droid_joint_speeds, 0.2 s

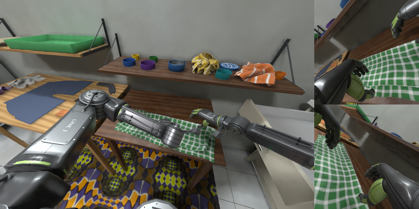R joints 72 55 -90 100 68 -16 11, 555 -141 857, 30 29 -91, 66 63 41, 52, tips 15 13 124, 21 80 125, 4 81 125, -13 80 121, -28 83 109. L joints 87 15 -105 115 41 -102 120, 446 27 856, 15 5 -99, -94 -30 -16, 52, tips 15 -13 124, 21 -80 125, 4 -81 125, -13 -80 121, -28 -83 109. Torso joints 364. Base. Head 10 40. Camera 106 15 1342, 75 13 -64, 17 -98 0

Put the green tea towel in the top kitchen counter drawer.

[0.00, 0.00, -0.01, -0.01, 0.01, 0.01, -0.01, 0.46, 0.000, 0.000, 0.000, 0.000, 0.000, 0.000, 0.000, 0.000, 0.000, 0.000, 0.000, 0.000, 0.000, 0.000, 0.000, 0.00, 0.00, 0.00, -0.01, 0.00, 0.00, 0.00, 0.46, 0.000, 0.000, 0.000, 0.000, 0.000, 0.000, 0.000, 0.000, 0.000, 0.000, 0.000, 0.000, 0.000, 0.000, 0.000, 0.000, -0.029, -0.201, 0.53, 0.00, 0.00]
